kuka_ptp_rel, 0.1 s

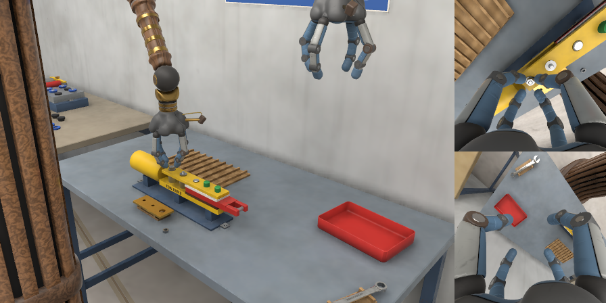R joints 72 88 -84 120 92 -96 -42, 569 -378 525, 0 0 -100, 0 100 0, 102, tips 0 -61 179, 61 0 179, 0 61 179, -61 0 179. L joints 24 93 -147 117 59 -40 -159, 471 154 148, 0 0 -100, 9 -100 0, 33, tips 0 26 178, 26 0 179, 0 -27 179, -27 0 179. Torso joints 634. Base. Camera -339 -927 735, 65 65 -38, 71 -71 0

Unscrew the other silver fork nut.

R: PTP_REL {A1 0.03, A2 -0.12, A3 -0.17, A4 0.04, A5 -0.18, A6 0.09, A7 0.00}
R: GRIP(101.9)
L: PTP_REL {A1 0.10, A2 -0.80, A3 0.06, A4 -0.70, A5 -0.18, A6 -0.19, A7 -0.35}
L: GRIP(33.0)
SET_torso({t1 1.8})
